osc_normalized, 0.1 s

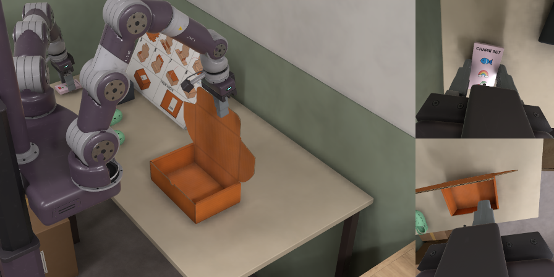R 452 -199 330, 17 0 -98, -1 -100 0, 0. L 365 646 27, 16 0 -99, -2 -100 -1, 48. Base. Camera -472 -1372 1349, 48 64 -60, 80 -60 0

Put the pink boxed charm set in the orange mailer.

[0.000, 0.000, 0.000, 0.000, 0.000, 0.000, 1.00, -0.004, -0.035, 0.130, 0.008, 0.030, 0.000, 0.14, 0.000, 0.000, 0.000]
